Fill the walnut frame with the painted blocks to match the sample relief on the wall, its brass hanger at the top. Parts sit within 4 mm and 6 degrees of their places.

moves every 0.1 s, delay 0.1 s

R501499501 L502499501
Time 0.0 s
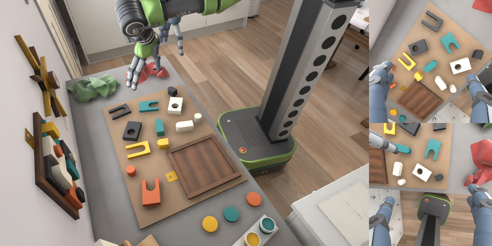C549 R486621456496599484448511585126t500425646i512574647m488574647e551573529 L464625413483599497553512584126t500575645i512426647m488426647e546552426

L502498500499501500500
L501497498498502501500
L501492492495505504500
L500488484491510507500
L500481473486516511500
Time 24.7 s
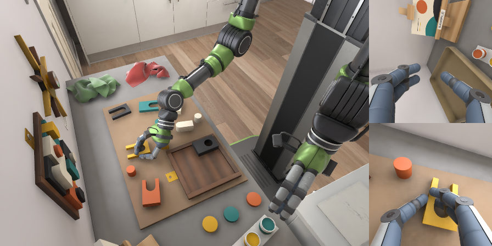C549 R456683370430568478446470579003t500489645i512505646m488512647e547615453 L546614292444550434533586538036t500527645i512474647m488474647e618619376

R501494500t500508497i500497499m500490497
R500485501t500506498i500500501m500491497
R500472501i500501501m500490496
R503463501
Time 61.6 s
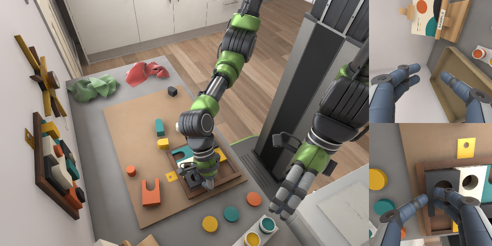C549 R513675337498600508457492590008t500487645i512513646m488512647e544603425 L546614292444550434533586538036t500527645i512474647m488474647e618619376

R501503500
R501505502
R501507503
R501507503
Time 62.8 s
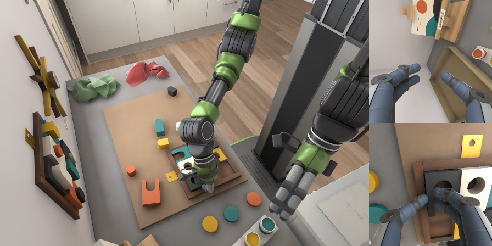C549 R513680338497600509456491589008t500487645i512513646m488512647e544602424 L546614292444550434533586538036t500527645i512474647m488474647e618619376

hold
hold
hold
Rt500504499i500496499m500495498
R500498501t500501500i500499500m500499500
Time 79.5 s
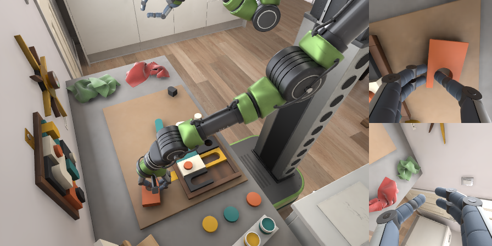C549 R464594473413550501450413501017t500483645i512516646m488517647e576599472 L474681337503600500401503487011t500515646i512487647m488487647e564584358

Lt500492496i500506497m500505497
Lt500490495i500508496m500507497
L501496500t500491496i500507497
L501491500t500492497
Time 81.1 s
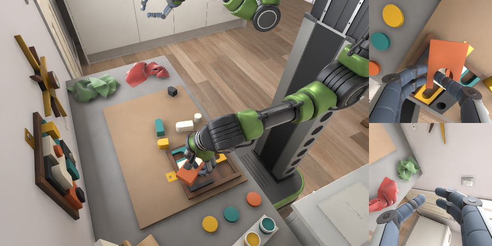C549 R464594473413550501450413501017t500483645i512516646m488517647e575599472 L513664344502600498421503561008t500513644i512488646m488487646e603599367

L562518513501537500500
L551521511501530499500
L535519507500521499500
L521514504500512499500
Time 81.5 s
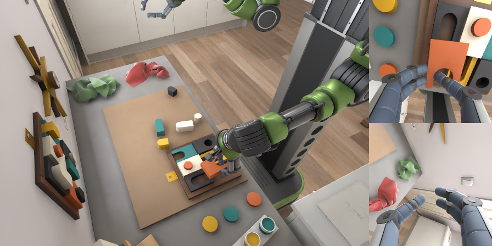C549 R464594473413550501450413501017t500483645i512516646m488517647e575599472 L532670348501600497452503588008t500513644i512488646m488487646e616599372

L510507502500506500500
L505503501
hold
hold
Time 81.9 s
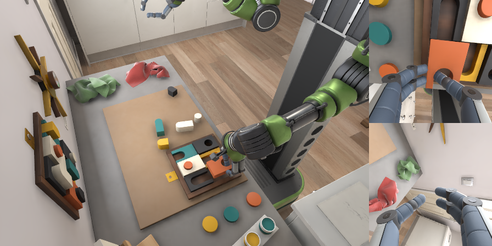C549 R464594473413550501450413501017t500483645i512516646m488517647e575599472 L536673349501600497459503591008t500513644i512488646m488487646e618599374

hold
hold
L502499499500499500500
L504499498499498501500
L504500498
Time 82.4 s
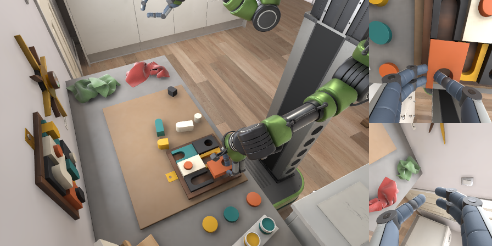C549 R464594473413550501450413501017t500483645i512516646m488517647e575599472 L536673348501600497458503591008t500513644i512488646m488487646e618599374

L503502499
L501504500500500501500
L501506500
L500507500
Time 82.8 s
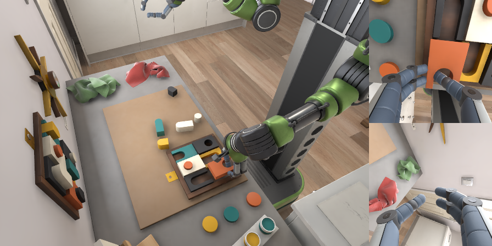C549 R464594473413550501450413501017t500483645i512516646m488517647e575599472 L537674348500600496457503590008t500513644i512488646m488487646e619599374

L499508501
L498508502
L498507502
L500506501
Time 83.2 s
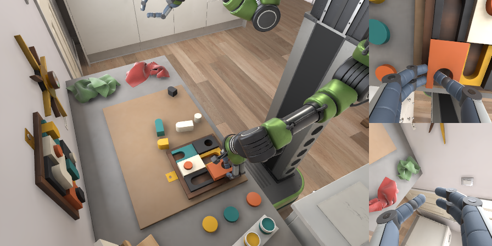C549 R464594473413550501450413501017t500483645i512516646m488517647e575599472 L536677348500600497457503590008t500513644i512488646m488487646e618599374

L500505501
L500505500
L501506500
L501505500
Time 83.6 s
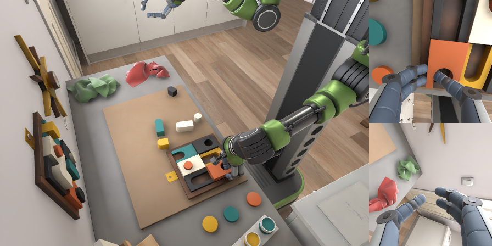C549 R464594473413550501450413501017t500483645i512516646m488517647e575599472 L536679348500600497457503590008t500513644i512488646m488487646e617599373

L502503500
hold
hold
L501500500
hold
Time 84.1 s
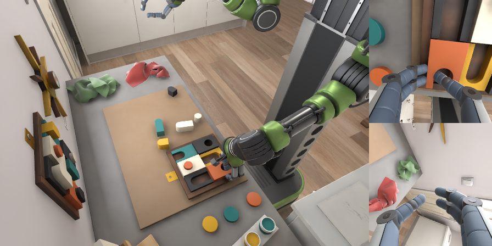C549 R464594473413550501450413501017t500483645i512516646m488517647e575599472 L536680348500600496457503590008t500513644i512488646m488487646e617599373

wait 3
Lt500494498i500506498m500505499
L501498501t500498499i500502499m500502499
L501495501t500501500i500499500m500499500
L501491501t500502500i500498500m500498500
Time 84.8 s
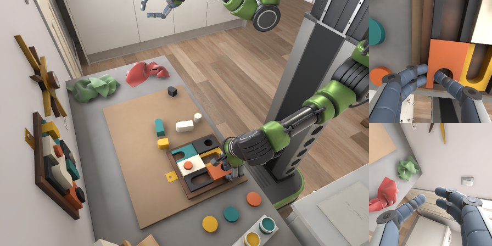C549 R464594473413550501450413501017t500483645i512516646m488517647e575599472 L536679348500600496457503590010t500514645i512487646m488487646e617599373

L500481501500500501500t500503500i500497500m500496500
L497473502499501503500t500504500i500496500m500495500
L489471507497502510500t500506500i500493500m500494500
L479476514496504517500
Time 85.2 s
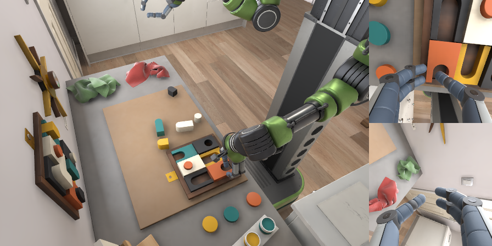C549 R464594473413550501450413501017t500483645i512516646m488517647e575599472 L535672349496600495458503591019t500519645i512483646m488482646e620599375

L465485523495506527500t500504501m500496501
L452493531495508533500
L443497535496509532500
L437499537498510525500t500501500i500499500
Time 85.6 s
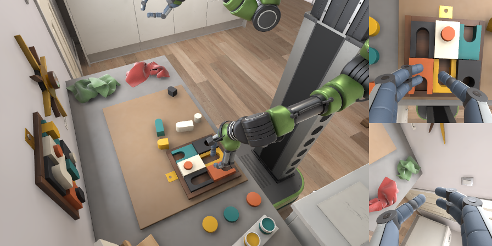C549 R464594473413550501450413501017t500483645i512516646m488517647e575599472 L520668358464593492466495594026t500522645i512479646m488478647e625599376

L433499537500510512500
L431500537502510499500
L430501537502509484500
L432502537501509473500
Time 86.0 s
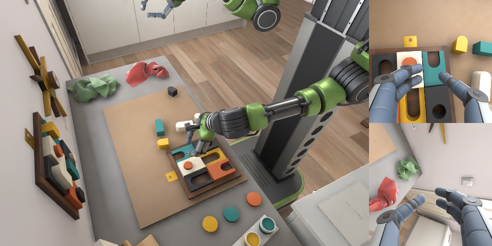C549 R464594473413550501450413501017t500483645i512516646m488517647e575599472 L497669370460591497477493597027t500523645i512478646m488478647e607599370

L441503532500508470500
L453505526499506471500
L466506519499504476500
L479505513499503483500
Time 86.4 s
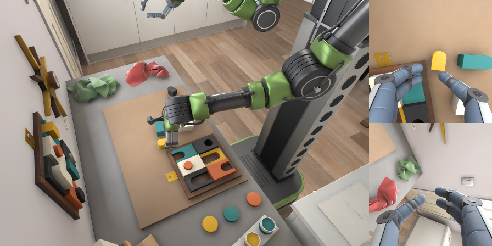C549 R463595473413550501450413501017t500483645i512516646m488517647e575599472 L480672379491600498483501599027t500523645i512478646m488478647e570589369

L490503507500502490500
L497502503500501495500
hold
hold
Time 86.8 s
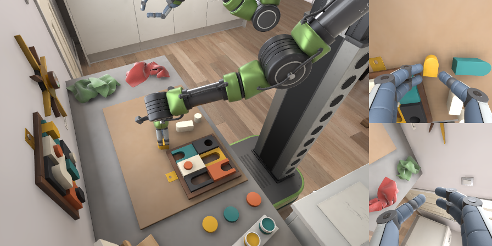C549 R464594473413550501450413501017t500483645i512516646m488517647e576599472 L477673381500600498485502599027t500523645i512478646m488478647e559582369

L501499500
hold
Lt500504500i500496500m500496500
L502500500t500505500i500495500m500494500
L502501500m500495500
L502505500i500497500
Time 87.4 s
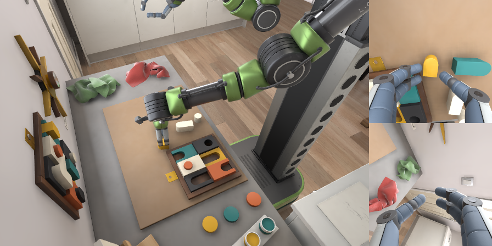C549 R464594473413550501450413501017t500483645i512516646m488517647e576599472 L477673381500600498485502599035t500527645i512475646m488475647e559582369

L501508500t500501500
L501511500500499500500
L501512500
L502510500
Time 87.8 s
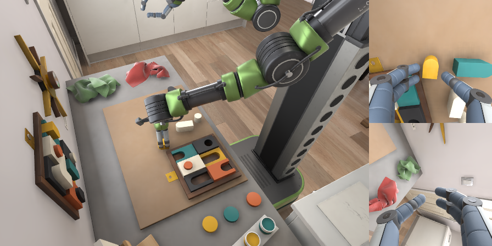C549 R464594473413550501450413501017t500483645i512516646m488517647e576599472 L477675381500600498485502599038t500528645i512473646m488473647e557580369

L501506500
hold
hold
hold
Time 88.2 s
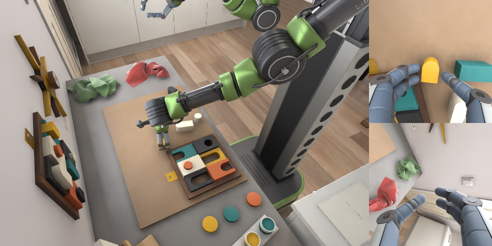C549 R464594473413550501450413501017t500483645i512516646m488517647e576599472 L477678382501600498484503599038t500528645i512473646m488473647e555579369

hold
L501500500t500495500i500505500m500506500
hold
hold
Lt500496500i500505500m500504500
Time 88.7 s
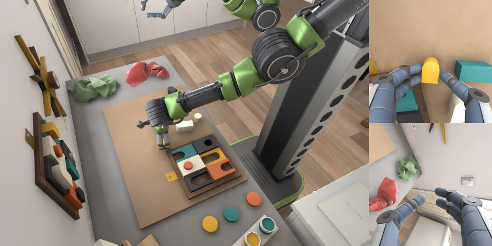C549 R464594473413550501450413501017t500483645i512516646m488517647e576599472 L477678382501600498484503599029t500524645i512477646m488478647e554578369

L501495499t500498499i500501499m500502499
L501489499t500494498i500504499m500505498
L502477499t500490497i500506498m500508497
L502467500501501500500t500490497i500507498
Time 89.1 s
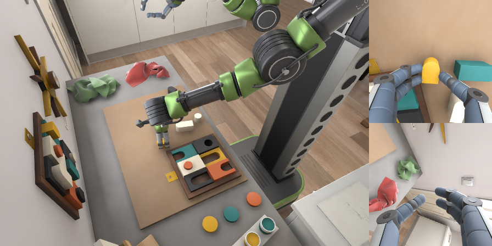C549 R464595473413550501450413501017t500483645i512516646m488517647e576599472 L477676381501600498484502599027t500522645i512478646m488479646e557580369

L503463499500504500500t500490497i500508498m500508498
L504467498500509500500m500509498
L505478496500518500500
L506488495501528500500
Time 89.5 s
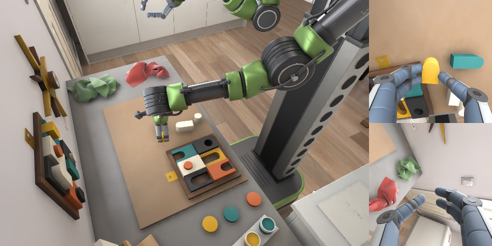C549 R464594473413550501450413501017t500483645i512516646m488517647e576599472 L478665381500600498493502600026t500522645i512478646m488479647e562584369

L507495493501537499500
L508498492501544499500
L509498492501548499500
L510498491501549499500
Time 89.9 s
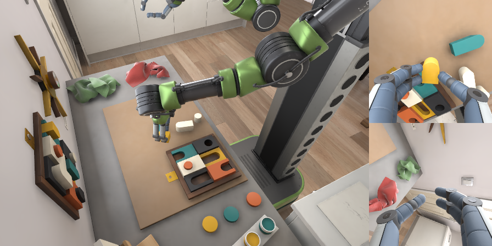C549 R464595473413550501450413501017t500483645i512516646m488517647e575599472 L480664378500600499539502592026t500522645i512478646m488479647e555578368

L511498492501550499500
L511498492501550499500
L511499492501550500500
L510498491501550500500
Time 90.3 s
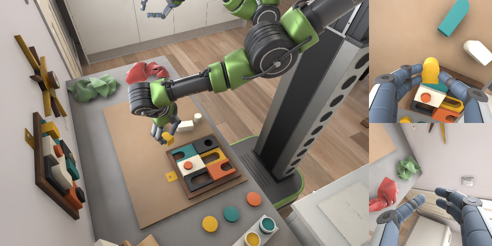C549 R464594473413550501450413501017t500483645i512516646m488517647e576599472 L483664376499600500583501556026t500522645i512478646m488479647e548572369

L511499491500550500500
L510498491500550500500
L511499492500550500500
L511499491500550500500
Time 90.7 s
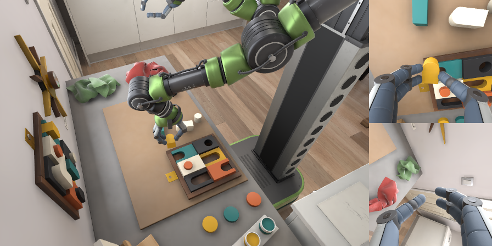C549 R464594473413550501450413501017t500483645i512516646m488517647e576599472 L486664373499600501600501503026t500522645i512478646m488479647e548572372

L511499492500550500500
L511499491500550500500
L511499491500550500500
L511500491500549501500
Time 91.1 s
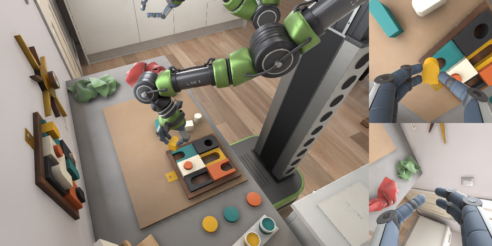C549 R464594473413550501450413501017t500483645i512516646m488517647e576599472 L489664370499600502585502448026t500522645i512478646m488479647e556579374

L510504491500546501500
L509508492499541501500
L507515494499532501500
L506520496499522501500
